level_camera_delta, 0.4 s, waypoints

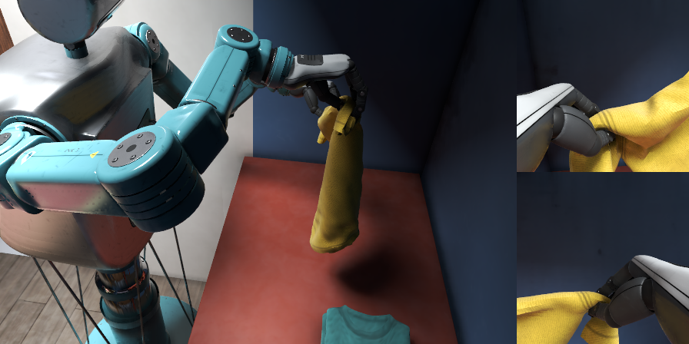R 165 363 622, 59 81 -5, 80 -59 -7, 0, tips 17 39 124, 21 53 126, 3 47 125. L 187 534 853, 43 66 -62, -89 43 -16, 0, tips 17 -43 122, 21 -55 127, 3 -46 123. Base. Camera 886, 1 63 78, 100 -1 0

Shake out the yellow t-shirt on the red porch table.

R515520485500501500500t504538480i497470484m503489493 L520460520528495488500t503469482i497530484m502508495 B501500500
